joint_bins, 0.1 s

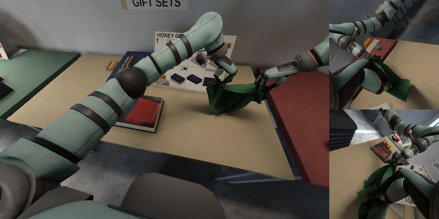R joints 61 53 -14 81 139 -126 -9, 546 -267 189, 0 0 -100, 7 100 0, 0, tips 13 27 105, 17 40 105, 2 39 105. L joints 92 12 -42 54 119 -98 -13, 547 -117 194, 0 0 -100, 15 99 0, 0, tips 12 -28 104, 18 -38 104, 4 -40 104. Torso joints 201. Base. Camera 165 17 511, 56 16 -82, 22 -97 -4

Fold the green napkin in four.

128 128 128 128 128 128 128 0 128 128 128 128 128 128 128 128 128 128 128 128 128 128 128 128 0 128 128 128 128 128 128 128 128 128 128 128 128 128
